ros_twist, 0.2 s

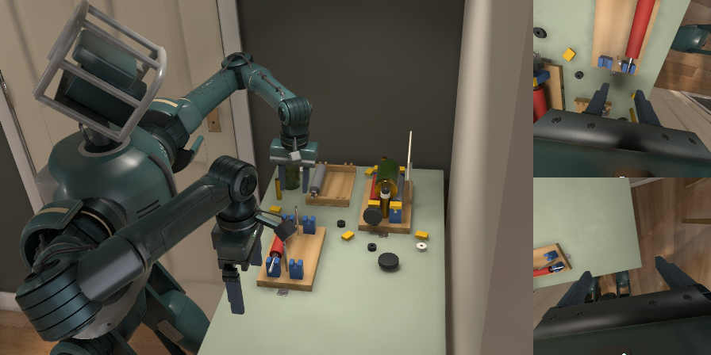R 363 -201 271, 0 -1 -100, 0 -100 1, 110. L 337 291 142, -7 -1 -100, -100 0 7, 46. Base. Camera 635 -919 957, -25 81 -53, 97 23 -9

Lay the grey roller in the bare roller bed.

right_twist: {linear: {x: 0.000, y: 0.000, z: 0.000}, angular: {x: 0.00, y: 0.00, z: 0.00}}
right_gripper: {position: 0.110}
left_twist: {linear: {x: 0.032, y: 0.224, z: -0.068}, angular: {x: 0.00, y: 0.13, z: 0.00}}
left_gripper: {position: 0.046}
cmd_vel: {linear: {x: 0.000, y: 0.000}, angular: {z: 0.00}}
